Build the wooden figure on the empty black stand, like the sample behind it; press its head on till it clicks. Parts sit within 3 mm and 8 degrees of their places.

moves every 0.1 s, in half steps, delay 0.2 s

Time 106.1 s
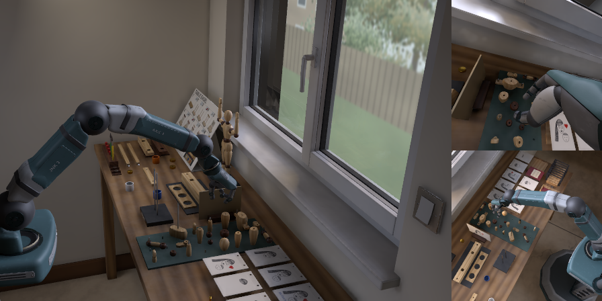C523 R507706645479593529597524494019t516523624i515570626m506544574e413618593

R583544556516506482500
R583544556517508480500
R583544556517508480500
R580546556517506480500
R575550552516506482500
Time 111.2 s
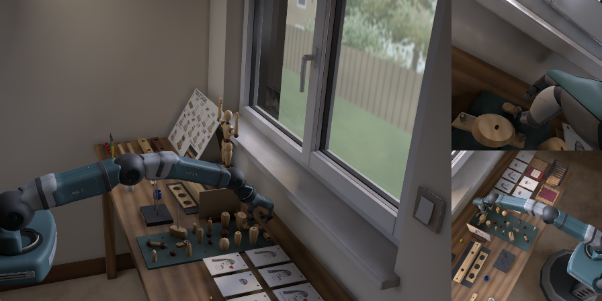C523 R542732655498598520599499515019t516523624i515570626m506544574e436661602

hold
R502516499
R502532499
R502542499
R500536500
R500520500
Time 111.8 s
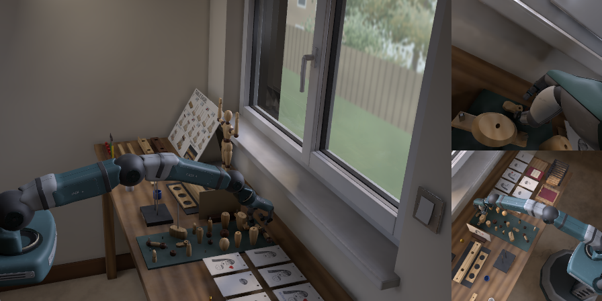C523 R542735655498598521599498515019t516523624i515570626m506544574e436662602

R500508500
hold
hold
R500502500t500504501i500494500
R500498500
Rt500505500i500493499
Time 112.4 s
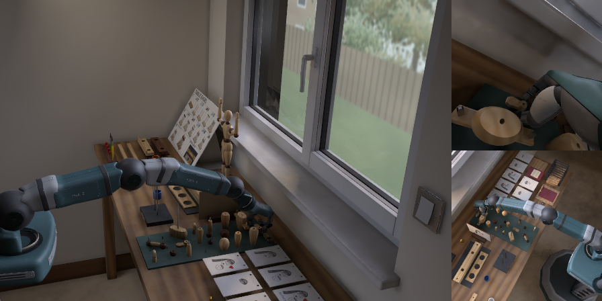C523 R542740655498598521599499515019t516523624i515570626m506544574e437665602

Rt500507500i500493500
Rt499506500i500494500
Rt499505500i500495500
Rt500503499i501496499
Rt500507497i501493497m500500497
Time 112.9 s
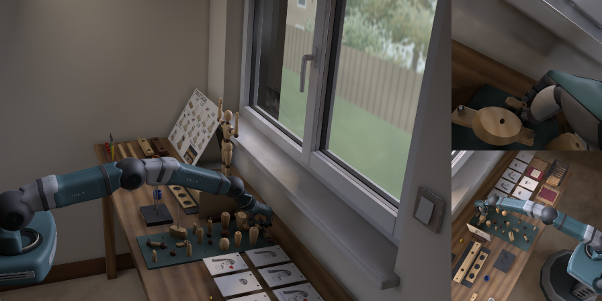C523 R542739655498598521599498515009t515529625i515561626m506544574e437664602

Rt501510496i502490496
Rt501510497i501491497m500500497
Rt501511497i501490497m500500497
Rt501511498m500500497
Rm500500497
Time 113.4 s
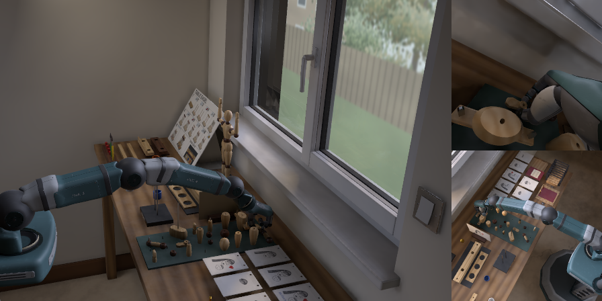C523 R542739655498598521599498515008t515529624i516560625m506544571e437664602

R500494500
R497466500m500500497
R490434501
R471410506500498500500
R452404514500496500500m500500497
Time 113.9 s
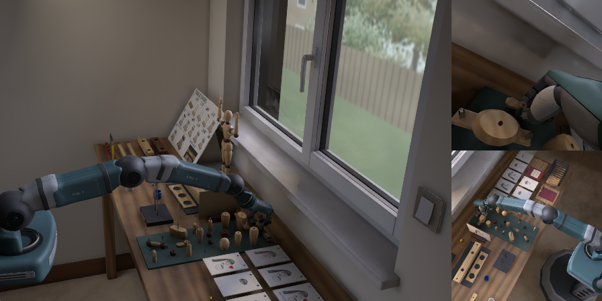C523 R542737655498598521599498515008t515529625i516560625m506544568e437662602

R431410521500492500500
R418420524498490501500
R411428525498490501500
R410430526500490500500
R407432528500490503500
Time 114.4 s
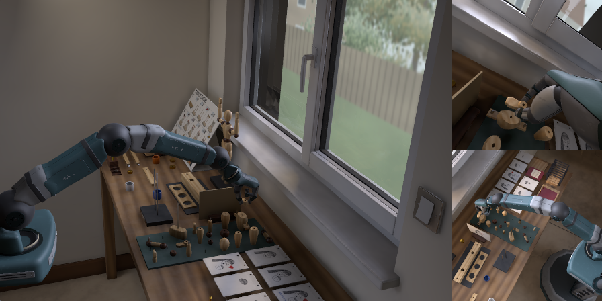C523 R526712659498598521598498520008t515529625i516560625m506544564e426637601

R407432528500490503500
R404440528498488501500
R399446529498486501500
R395454533498486501500
R393460534498486501500
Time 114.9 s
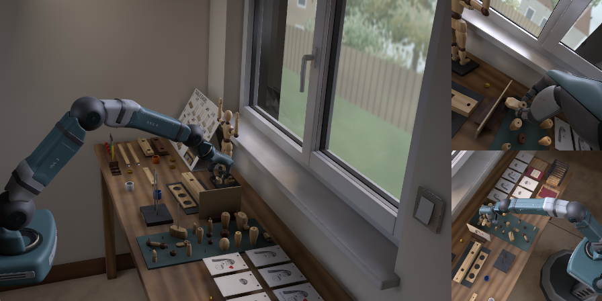C523 R502696665496598521595498530008t515529625i516560625m506544564e409617598

R390470534498484501500
R388478534498484501500
R386488535500482500500
R385494536500482500500
R385500536500480503500
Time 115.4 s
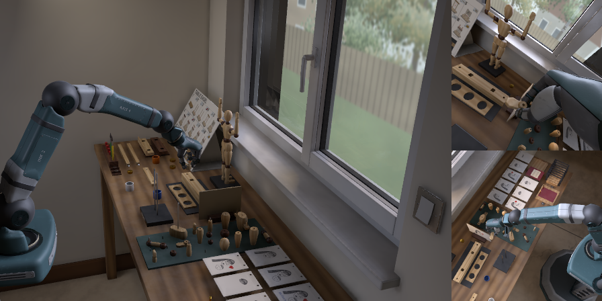C523 R474687673493598520590498543008t515529625i516560625m506544564e392605594

R389502535500480503500
R408512530498484501500
R433520522500488500500
R463516515
hold
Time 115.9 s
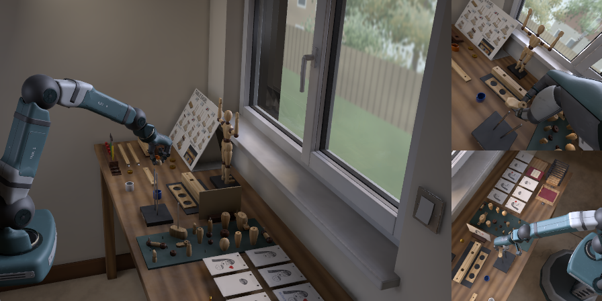C523 R447688680490598518582498557008t515529625i516560625m506544564e380600591

R495500504500500500500
R498500501t502511497i501491497m500501499
R500500500498500501500
R500504500
R500510500500500500500
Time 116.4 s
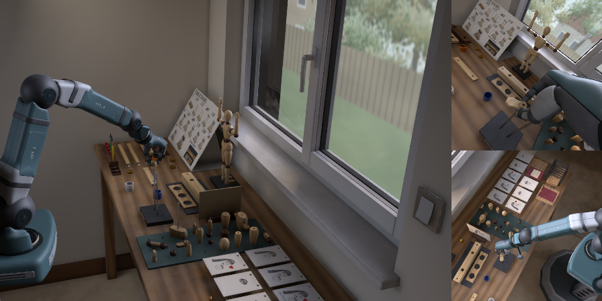C523 R444690682489598518581498558008t515529625i516560625m506545563e379600591

R498512501
R500510500
R500510500
R500512500
R500510500
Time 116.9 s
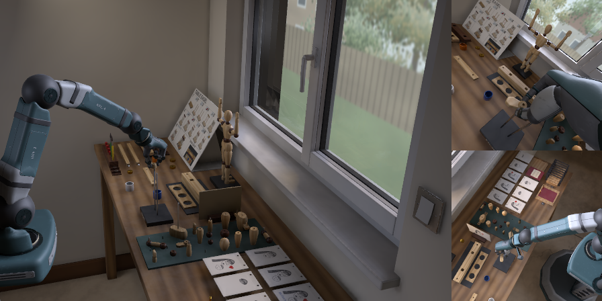C523 R444692682489598518581498558008t516530625i516560625m507545563e379600592

hold
hold
hold
R500506500
R500508500
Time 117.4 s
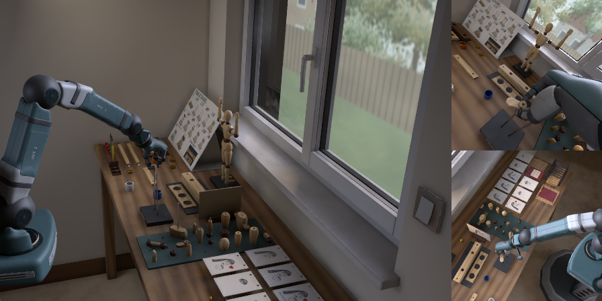C523 R444694682489598518581498558008t516530624i516560625m507545563e380600593

R500508500
hold
hold
hold
R498502501493488495500
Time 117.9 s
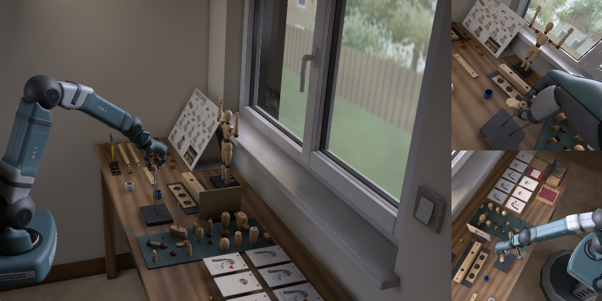C523 R444695682489598518581498558008t515530624i515560625m507545563e380601593

R497504503487476487500
R495504504483468483500
R495504504482464481500
R494506505481460480500
R494506505481460477500
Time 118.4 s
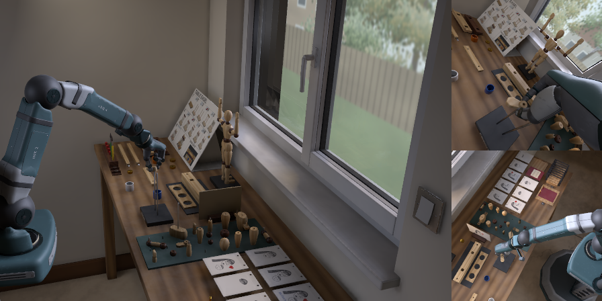C523 R444695682496600507570497572008t515530624i515561625m507545563e381601594

R493508504484460474500
R493510504485460473500
R491510502487460472500
R493508501488462471500
R494506499492462468500t500508498i501491498
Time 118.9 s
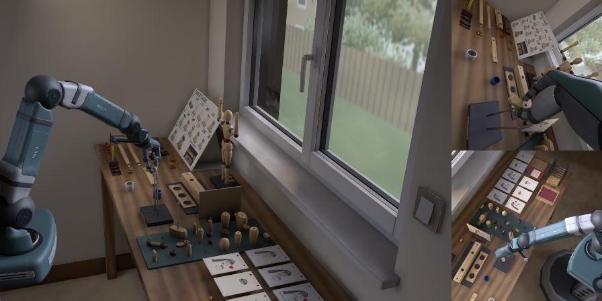C523 R444696682518598495539498592007t516530624i516560625m507545563e380601595

R494506499493464467500t500505499i501494499m500500501
R494506499496466467500t500504499i501495499m500499502
R493508498497468466500t500505499i501494498m500499503
R495510497499468462500t499507498i501494498
R495512497501470460500t499508498i501493498m500500501
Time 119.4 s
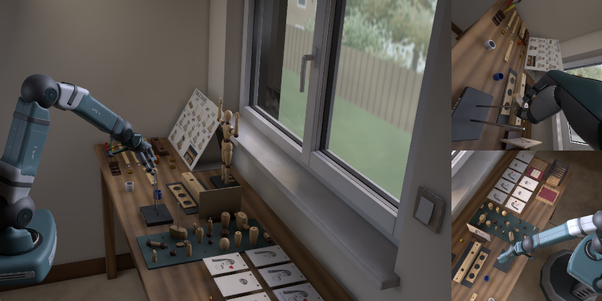C523 R443698682544590498509498600008t517530624i516560626m507545564e378600594

R495518497502474462500t499507498i500494498
R496530498505480465500t499508498m500500499
R499556498503488479500t500507498
R500580500t500508498i501494498
R501592502t500507499i501494499
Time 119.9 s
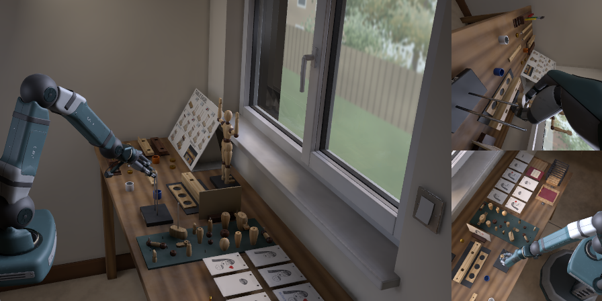C523 R442701682571569513484498599007t516530624i516559625m507544565e378600594

R501592502t500508498i501494498
R501592502i501495499
R501590502i501494498
R501582502t500509498i501493498
R501568502t500510498i501491498m500501499
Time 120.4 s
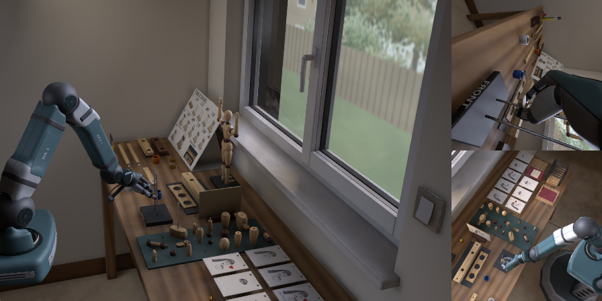C523 R442725681573567514482498598007t516530624i516559625m507544565e387610609

R500540500t500509498i501493498m500501498
R500516500t500510497i501492497
Ri501491497
Rt501508498i501492498
Rt501507498i501494498
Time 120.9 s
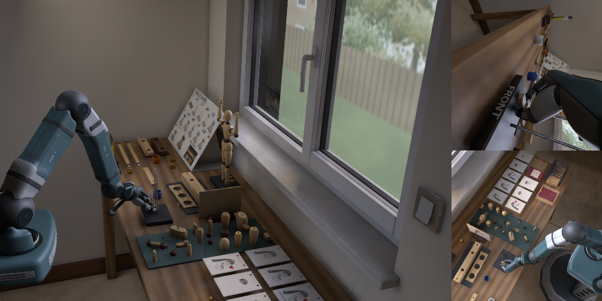C523 R442737681573567514482498598007t515530624i516560625m507545563e393618617

Rt500502499i500498499
Rt500499500i500501500
Rt500497500i500503500
Rt500495500i500505500
Rt500493500i500509500m500499505
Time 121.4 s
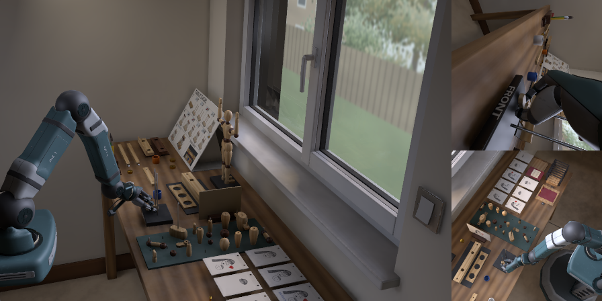C523 R443737682573567514482498598009t515529624i515561626m507545563e393618617

Rt500495500i499507500m500499504
Rt500498500m500499507
Rt500502500m500499507
hold
Ri500499500
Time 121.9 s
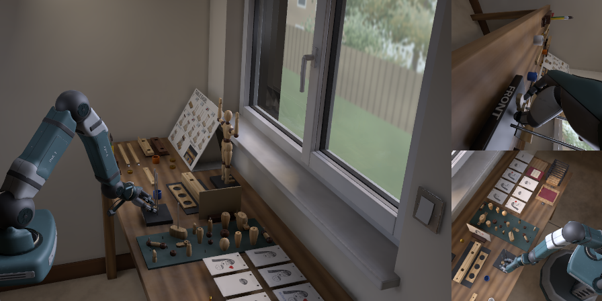C523 R443737682573567514482498598019t515523624i515570625m507544569e393618617

Rm499500502
hold
R497498500
R481496495498498501500
R465496490498496504500
R472498492
R489498496
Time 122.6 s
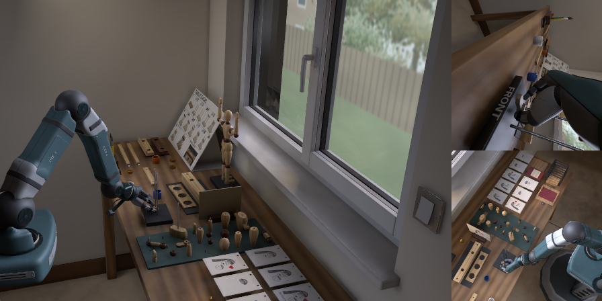C523 R441737681572568515481499598016t515525624i515569626m506543574e392617617

R499500498498500501500
R500500500
hold
R500500500
R501500492
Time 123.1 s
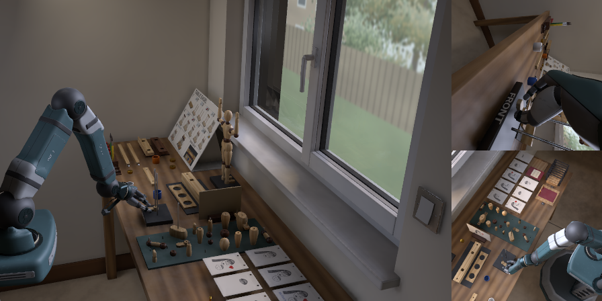C523 R437736680571569515480499598016t515525624i515569626m506543574e390616616

R503500487500502500500
R502500490
hold
hold
hold
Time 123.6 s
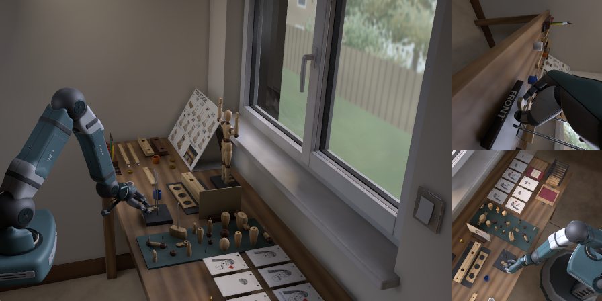C523 R438736679571569514481499598016t515525624i515569626m506543574e391616616

hold
hold
R500498497
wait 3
R484482487504502502500
R474460472511506507500
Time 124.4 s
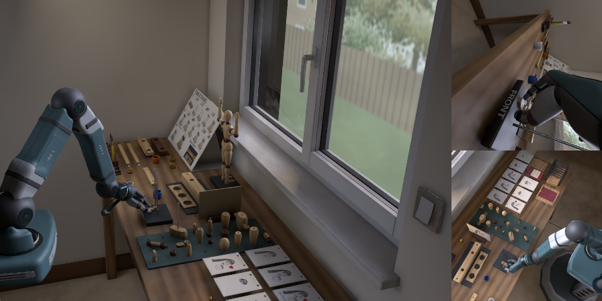C523 R438736678571569514481499598016t515525624i515569626m506543574e391615615

R500438456519520513500
R538426445527534519500
R559420440532540520500
R562418438534542519500
R561418436534540519500
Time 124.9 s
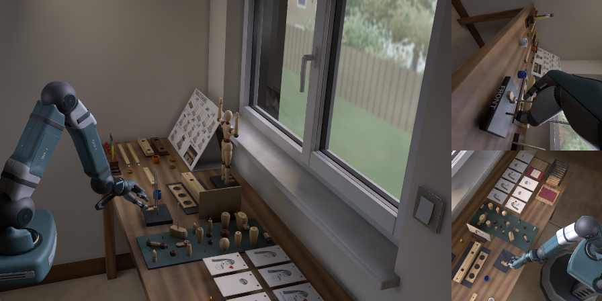C523 R438725670567573514495486599016t515525624i515569626m506543574e386607605

R564422436535540517500
R564430433538540518500
R564442433540540516500
R565464431538538515500
R563490432539536512500
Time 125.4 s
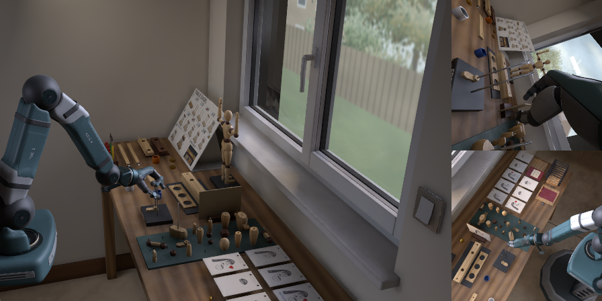C523 R453705654558580516534458584016t515525624i515569626m506543574e381599587

R560534437537534511500
R554572442533528509500
R547596450529524507500
R538602458524520504500
R523596471516512500500
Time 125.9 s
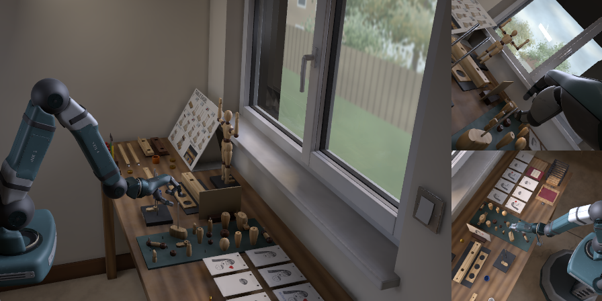C523 R468707639555579526562440551016t515525624i515569626m506543574e391602587

R511580485507506499500
R505546493503502500500
R502516496
hold
hold
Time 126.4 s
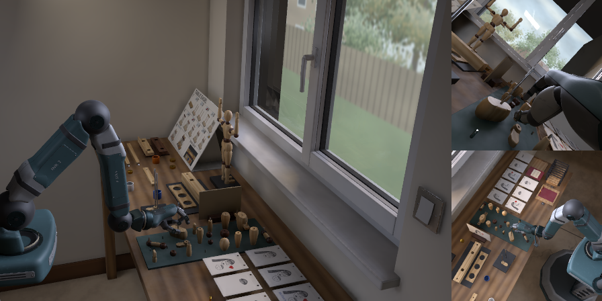C523 R473728633557577531568436536016t515525624i515569626m506543574e413619597

R500516500
R500530500
R500538500
R500532500
R500520500
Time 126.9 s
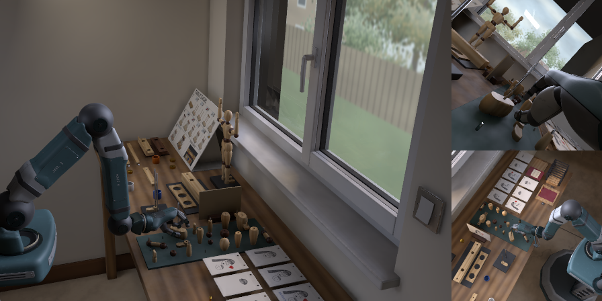C523 R473731633557577530568436536016t515525624i515569626m506543574e415622598

hold
hold
hold
R498500488500502500500
R499500477500504500500
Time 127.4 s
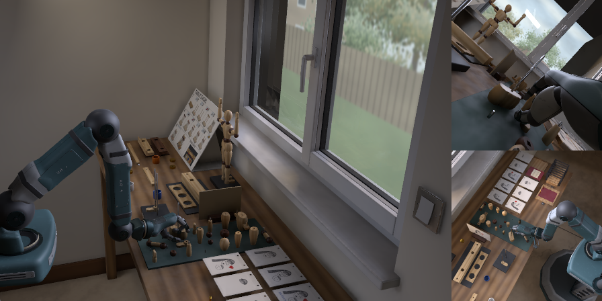C523 R473736633557577530567436536016t515525624i515569626m506543574e418626599

R498498473500506500500
R498498473
R499500474500506500500
R501500476
R503500485500504500500
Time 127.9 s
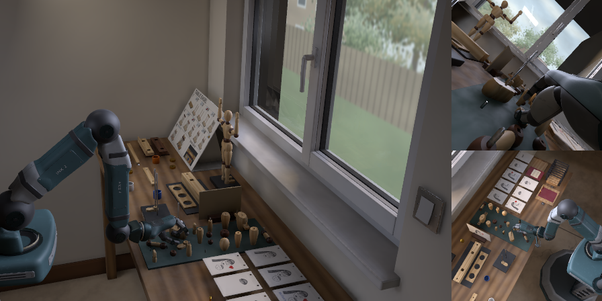C523 R473736628558577528569436534016t515525624i515569626m506543574e419625597

R502500493
hold
hold
R504496502503502513500
R507494502507506528500
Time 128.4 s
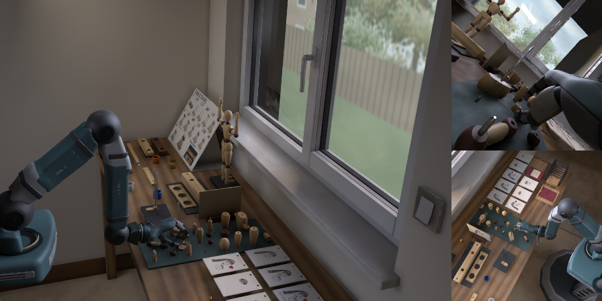C523 R473736625558576527569436532016t515525624i515569626m506543574e420625596

R510490502510510541500
R513488503513514547500
R513486503511516548500
R511488501511518548500
R513490500510520546500
